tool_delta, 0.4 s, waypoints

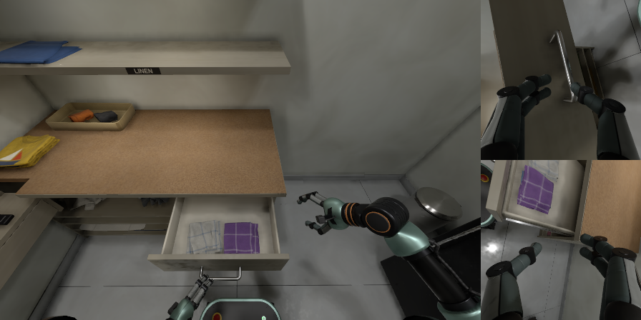R 224 576 281, -44 79 42, -22 -55 80, 59, tips 0 -39 145, 12 37 146, -12 38 146. L -121 772 99, 46 51 73, -28 86 -43, 30, tips 0 24 145, 12 -23 146, -12 -23 146. Base. Head 0 48. Camera 1466, 0 74 67, 100 0 0

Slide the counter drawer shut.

R494500496499499500501t500500500i500500500m500500500 L501513515502499499501t500500500i500500500m500500500 B500500500
